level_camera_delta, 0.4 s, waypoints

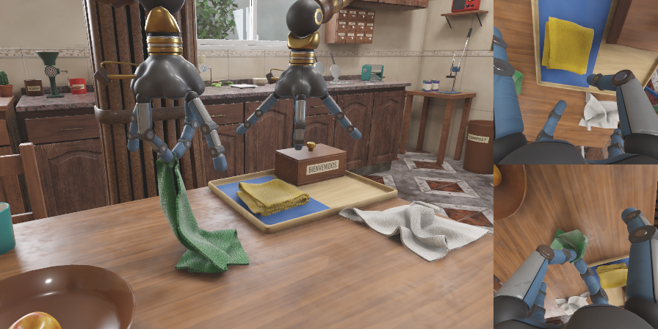R -143 178 629, 0 100 0, 56 0 83, 3, tips 0 -12 175, 116 0 177, -1 10 174, -116 0 177. L 129 200 842, -1 100 0, 11 0 99, 65, tips 0 43 179, 146 0 158, 0 -42 179, -143 0 160. Base. Camera 389, 0 30 95, 100 0 0

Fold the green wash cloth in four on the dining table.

R473524522500503501498t500505498i500500500m501493496r500500500 L500500500500500500499i500500500m500500500r496500497 B500500500
